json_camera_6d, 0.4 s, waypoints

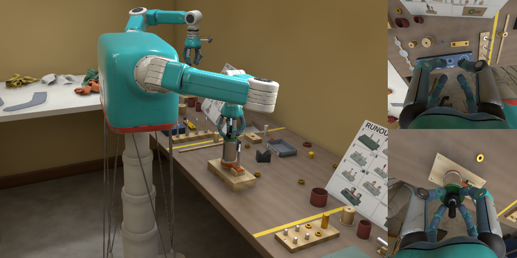R 140 18 1526, -3 92 38, 16 38 -91, 39, tips 0 -26 123, 26 0 123, 0 26 123, -26 0 123. L -7 -332 1987, -3 92 39, 89 19 -40, 32, tips 0 23 124, 23 0 123, 0 -23 123, -22 0 123. Base. Camera 771, 3 -93 -38
{"right": {"position": [0.140, 0.018, 1.526], "rotation": [0.986, -0.033, 0.161, 0.161, 0.382, -0.910], "gripper": 0.039, "thumb": [0.000, -0.026, 0.123], "index": [0.026, 0.000, 0.123], "middle": [0.000, 0.026, 0.123], "ring": [-0.026, 0.000, 0.123]}, "left": {"position": [-0.007, -0.332, 1.987], "rotation": [0.447, -0.336, 0.829, 0.894, 0.195, -0.403], "gripper": 0.032, "thumb": [0.000, 0.023, 0.124], "index": [0.023, 0.000, 0.123], "middle": [0.000, -0.023, 0.123], "ring": [-0.022, 0.000, 0.123]}, "base": [0.000, 0.000, 0.000]}

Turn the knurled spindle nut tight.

{"right": {"position": [0.139, 0.018, 1.525], "rotation": [0.996, 0.060, -0.062, -0.080, 0.379, -0.922], "gripper": 0.028, "thumb": [0.000, -0.022, 0.123], "index": [0.021, 0.000, 0.123], "middle": [0.000, 0.020, 0.123], "ring": [-0.022, 0.000, 0.123]}, "left": {"position": [-0.007, -0.332, 1.987], "rotation": [0.447, -0.336, 0.829, 0.894, 0.195, -0.403], "gripper": 0.033, "thumb": [0.000, 0.023, 0.124], "index": [0.023, 0.000, 0.124], "middle": [0.000, -0.024, 0.123], "ring": [-0.023, 0.000, 0.124]}, "base": [0.000, 0.000, 0.000]}
